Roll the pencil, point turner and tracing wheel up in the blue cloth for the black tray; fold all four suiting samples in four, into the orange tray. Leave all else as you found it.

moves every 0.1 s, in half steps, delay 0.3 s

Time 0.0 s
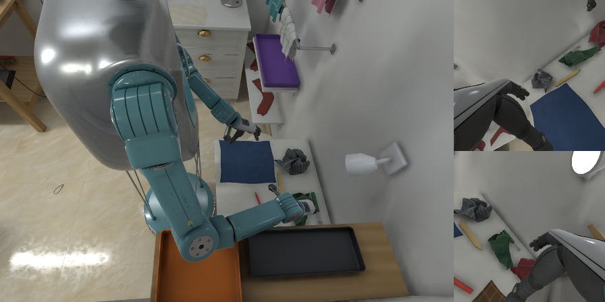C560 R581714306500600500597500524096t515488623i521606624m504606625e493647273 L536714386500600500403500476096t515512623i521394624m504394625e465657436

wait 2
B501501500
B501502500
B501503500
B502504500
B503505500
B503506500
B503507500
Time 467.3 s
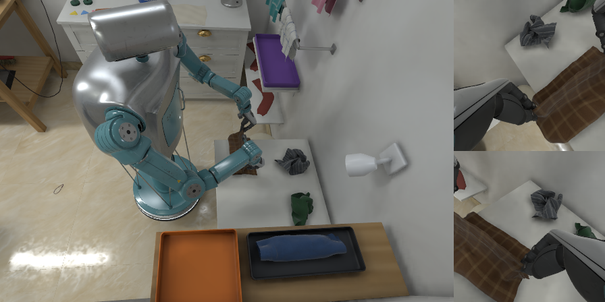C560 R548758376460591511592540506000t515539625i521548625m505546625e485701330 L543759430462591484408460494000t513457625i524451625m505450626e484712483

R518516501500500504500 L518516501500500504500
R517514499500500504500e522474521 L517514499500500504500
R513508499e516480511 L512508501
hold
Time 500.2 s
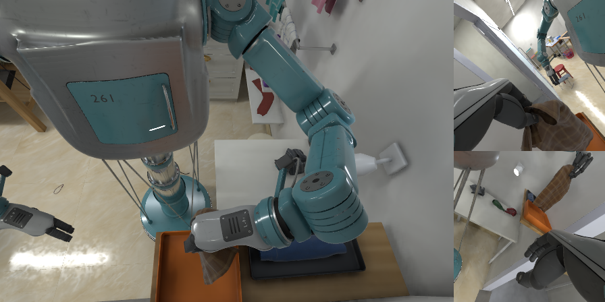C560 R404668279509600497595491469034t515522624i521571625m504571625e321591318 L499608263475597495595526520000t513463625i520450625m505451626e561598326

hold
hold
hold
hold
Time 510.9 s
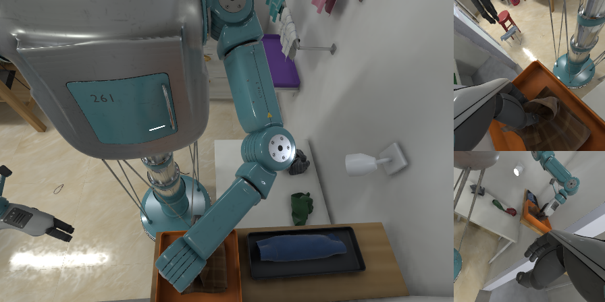C560 R404668279509600497595491469034t515522624i521571625m504571625e321591318 L491673259550587504586450506000t513463625i520450625m504451626e531610311

L500498500t501512499i500482500m500482499
L500498500499500503500t501516500i499479500
L498498501499500503500t500512501i499488499m500489500
L498498501t500505500i500496499
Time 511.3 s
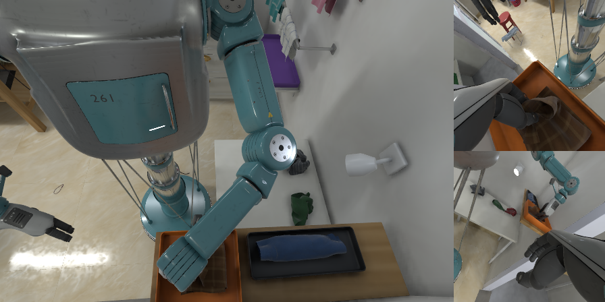C560 R404668279509600497595491469034t515522624i521571625m504571625e321591318 L491673259548588503587452506002t515462624i522445626m504445625e532610311

L497498499501500502500
L497496499i500501500
hold
L497498499
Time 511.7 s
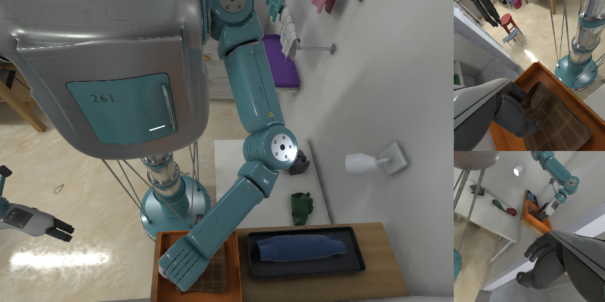C560 R404668279509600497595491469034t515522624i521571625m504571625e321591318 L491672259547588503588453506030t515476624i521431625m504431625e533610311

L497498499
hold
hold
hold
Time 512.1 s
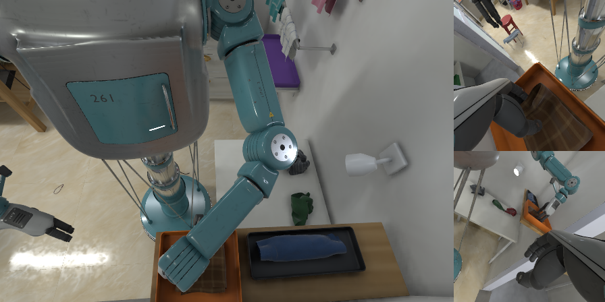C560 R404668279509600497595491469034t515522624i521571625m504571625e321591318 L490672259547588503588453506030t515476624i521431625m504430625e532610311

L498500501499500507500
L496500500498500516500
L496500500500500520500
L496502500500500520500
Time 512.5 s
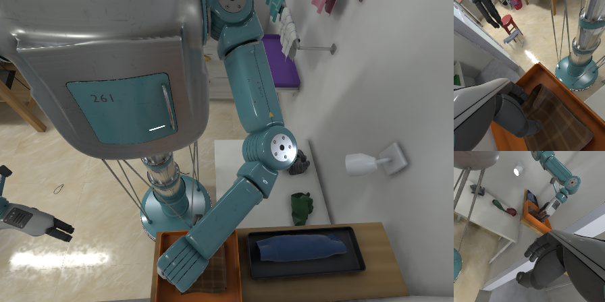C560 R404668279509600497595491469034t515522624i521571625m504571625e321591318 L490672259545589503589455506030t515476624i521431625m504430625e533610312

L494502501499500518500
L494500501499500518500
L491498500497500519500
L494498501497500519500
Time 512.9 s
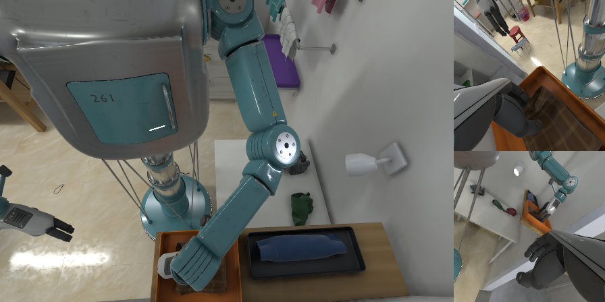C560 R404668279509600497595491469034t515522624i521571625m504571625e321591318 L488672259532595502594468506030t515476624i521431625m504430625e535612314

L496484500499500518500
L500470500499500518500
L502464499499500518500
L503462501500500515500
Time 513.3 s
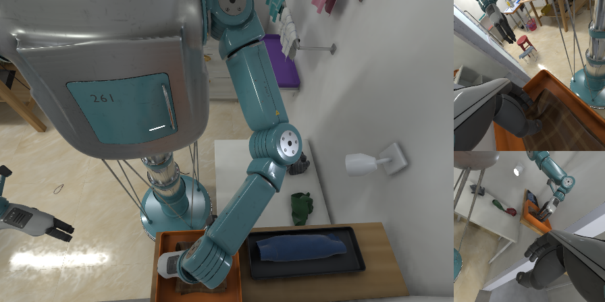C560 R404668279509600497595491469034t515522624i521571625m504571625e321591318 L486671259519598501598481507030t515476624i521431625m504430625e538614317

L510460509500500509500
L521456517
L525454522
L523454518
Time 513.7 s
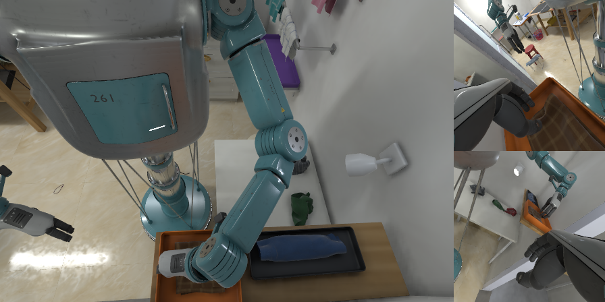C560 R404668279509600497595491469034t515522624i521571625m504571625e321591318 L487662260509600500599491507030t515476624i521431625m504430625e542613319

L516472511
hold
hold
hold
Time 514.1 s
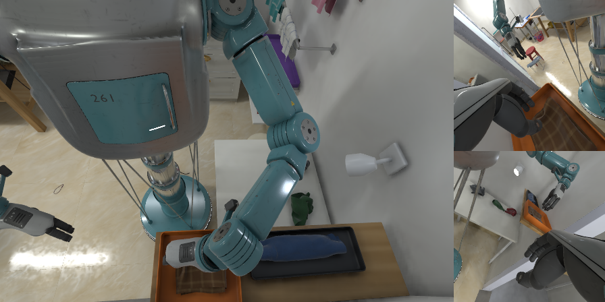C560 R404668279509600497595491469034t515522624i521571625m504571625e321591318 L491654263509600500599491507030t515476624i521431625m504430625e548610321

L502506505501500502500t500506500i500494500m500494500
L505512511t500512500i500488500m500489500
L507516512500500504500t500516500i500484500m500484500
L507516512t500518500i500482500m500483500
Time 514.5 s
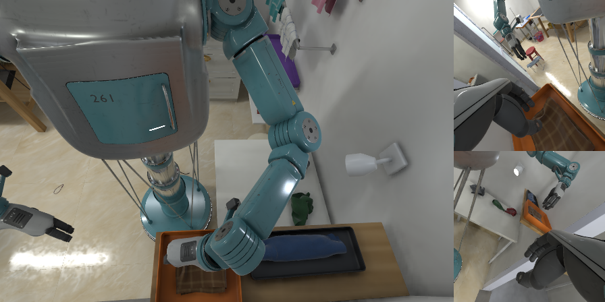C560 R404668279509600497595491469034t515522624i521571625m504571625e321591318 L492655264508600501599492507036t515478624i521428626m504427625e548610322

L507516510499500503500t500514500i500487500m500487500
L507516510499500503500
L508516509500500504500
L507516512
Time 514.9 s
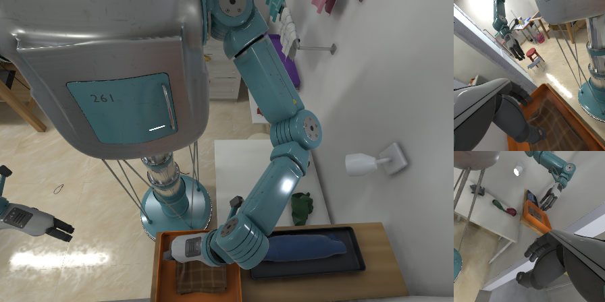C560 R404668279509600497595491469034t515522624i521571625m504571625e321591318 L493658266506600500600494507071t515496624i521409626m504410626e550612325

L507516512502500504500
L507516510
L507516510499500503500
L507516512499500503500
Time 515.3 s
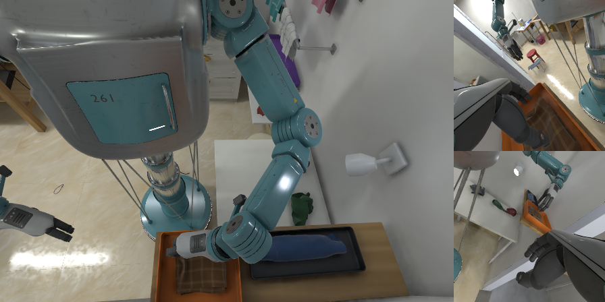C560 R404668279509600497595491469034t515522624i521571625m504571625e321591318 L494661268503600500600497507077t515500624i521407626m504407626e551614328

L507516512500500504500
L507516510500500504500
L505524507
L501532502
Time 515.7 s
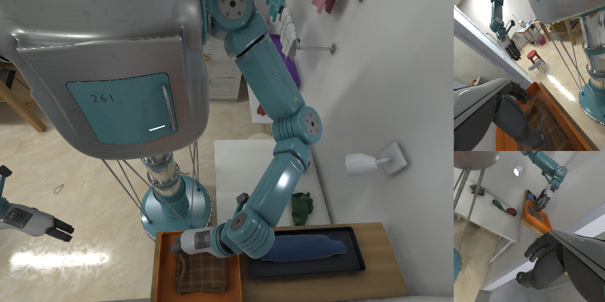C560 R404668279509600497595491469034t515522624i521571625m504571625e321591318 L496665271500600500600500507078t515500624i521407626m504407626e553616331

L498536501
L500534500
L500526500
L500518500
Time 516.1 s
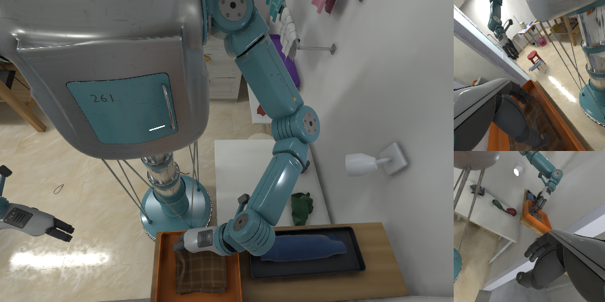C560 R404668279509600497595491469034t515522624i521571625m504571625e321591318 L496671272500600500600500507078t515500624i521407626m504407626e552618333

L500514500
L500514500
hold
hold
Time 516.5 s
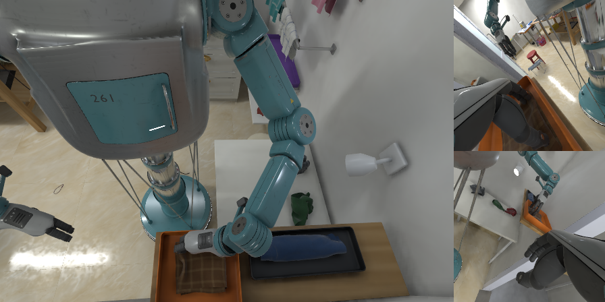C560 R404668279509600497595491469034t515522624i521571625m504571625e321591318 L496675271500600500600500507078t515500624i521407626m504407626e551619333

Lm500499500
hold
L500498500t500496500i500502500m500502500
L500480500t500491500i500507500m500508500
L500462500t500487500i500511500m500512500
L500450500t500488500i500511500m500512500e516478493
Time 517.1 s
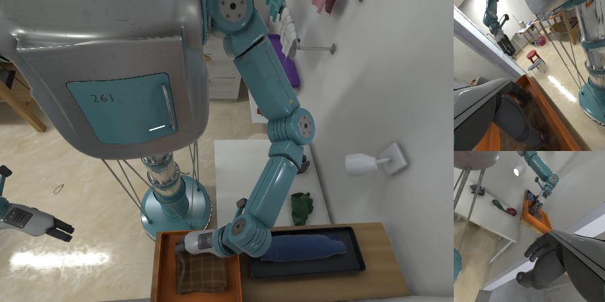C560 R404668279509600497595491469034t515522624i521571625m504571625e321591318 L496676272500600500600500507077t515499624i521408626m504407625e550620333

L503448501t500489500i500511500m500512500
L513444505500492500500t500498500i500501500m500501500
L524438509500482500500t500491499i500505499m500503499
L531434510500476500500t500499500i500504500m500503500
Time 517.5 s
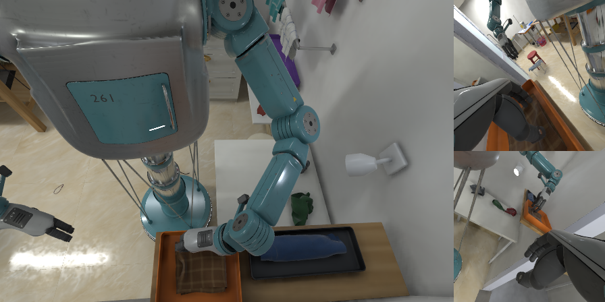C560 R404668279509600497595491469034t515522624i521571625m504571625e321591318 L497665272500600500600500507047t515484624i521422626m504423626e554616332

L532434512501476502500t500501500i500501500m500501500
L532434512501476502500t500495500i500505500m500503500
L529438511500478500500t500499500i500501500m500501500
L518460507502486499500t500495500i500504500m500502500
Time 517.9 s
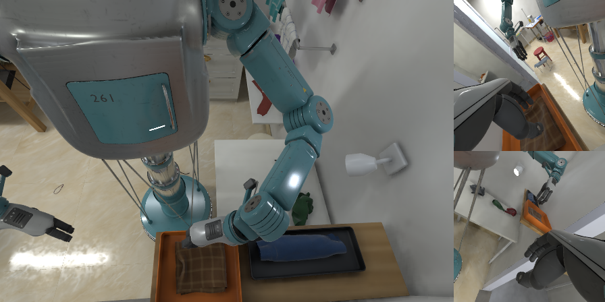C560 R404668279509600497595491469034t515522624i521571625m504571625e321591318 L502653274500600500598500522042t515482624i521425626m504424625e561611337

Lt500502500i500499500
hold
Lt500502500
hold
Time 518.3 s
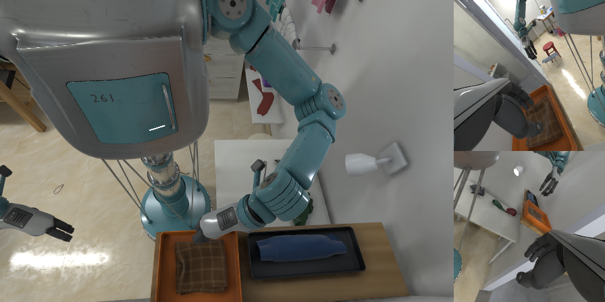C560 R404668279509600497595491469034t515522624i521571625m504571625e321591318 L506644276500600500595500532037t515479624i521427625m504426625e565607341

B499500504
B497501512
B494502521
B492503529
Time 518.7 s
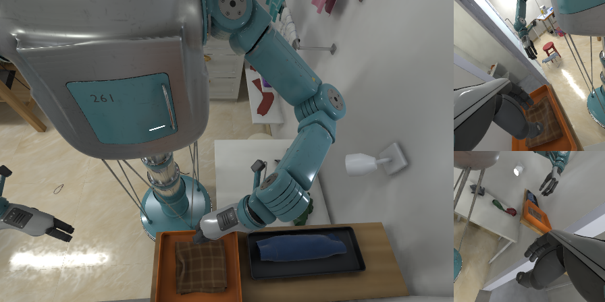C560 R405668278509600497595491470034t515522624i521571625m504571625e321591317 L507645276500600500594500533040t515481624i521426625m504426625e565607341

B490504537
B489505545
B487505552
B485505559
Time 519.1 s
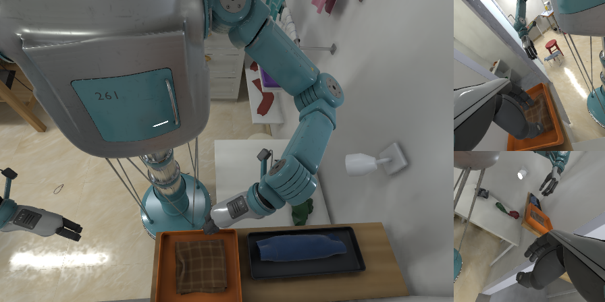C560 R412668279509600498597491478034t515522624i521571625m504571625e325591311 L514645284500600500592500540040t515481624i521426625m504426625e567607354

B483506565
B481506569
B480506573
B480507577
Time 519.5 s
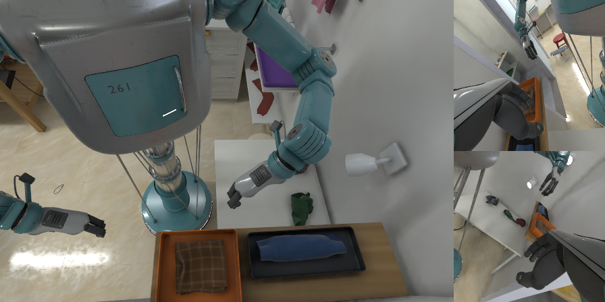C560 R428668281509600499599491495034t515522624i521571625m504571625e337591297 L527645304500600500583500556040t515481624i521426625m504426625e567607383

B479507580
B479507581
B478507582
B478507582
